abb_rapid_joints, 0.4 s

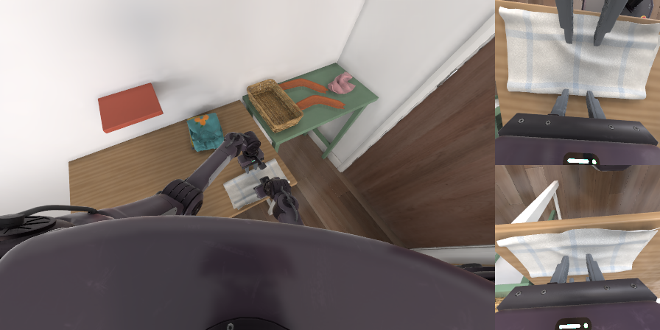R joints -15 -6 -18 90 2 -53 -22, 417 -29 42, 36 25 -90, -56 83 0, 33. L joints 28 -5 -23 46 -39 -74 93, 503 27 40, -7 -4 -100, -56 83 1, 34. Torso joints 901. Base. Camera 119 6 812, 46 5 -88, 10 -99 0
T_ROB_R: MoveAbsJ [-15.5,-5.6,-17.8,90.5,1.9,-52.6,-22.0], vmax, fine, tool0;
T_ROB_R: g_MoveTo 32.7;
T_ROB_L: MoveAbsJ [28.2,-5.0,-22.6,46.2,-38.8,-73.6,93.2], vmax, fine, tool0;
T_ROB_L: g_MoveTo 33.7;
Set_torso [900.7];
Set_base [0.0,0.0,0.0];

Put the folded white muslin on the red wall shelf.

T_ROB_R: MoveAbsJ [-14.8,-5.9,-17.7,87.7,2.3,-50.4,-21.7], vmax, fine, tool0;
T_ROB_L: MoveAbsJ [29.5,-5.1,-23.6,42.2,-36.5,-70.3,90.7], vmax, fine, tool0;
Set_base [0.1,-0.1,0.0];
